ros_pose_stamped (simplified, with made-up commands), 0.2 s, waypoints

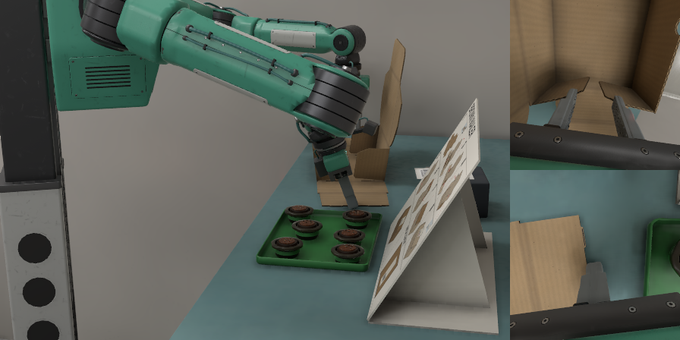R 533 -107 895, 33 -7 -94, -21 -98 0, 0. L 630 272 970, -1 0 -100, -95 32 1, 49. Base. Camera 38 -1740 1475, 17 94 -29, 98 -18 -2
right_pose: {position: {x: 0.5330, y: -0.1066, z: 0.8947}, orientation: {x: 0.979, y: -0.106, z: 0.172, w: 0.017}}
right_gripper: {position: 0.0000}
left_pose: {position: {x: 0.6295, y: 0.2722, z: 0.9696}, orientation: {x: 0.583, y: -0.813, z: -0.005, w: 0.003}}
left_gripper: {position: 0.0492}
base: {forward: 0.0000, left: 0.0000, turn_left: 0.000}

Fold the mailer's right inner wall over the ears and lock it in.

right_pose: {position: {x: 0.5356, y: -0.0980, z: 0.8909}, orientation: {x: 0.980, y: -0.105, z: 0.171, w: 0.014}}
left_pose: {position: {x: 0.6270, y: 0.2751, z: 0.9532}, orientation: {x: 0.583, y: -0.812, z: -0.010, w: 0.006}}
left_gripper: {position: 0.0511}
base: {forward: 0.0000, left: -0.0001, turn_left: 0.000}
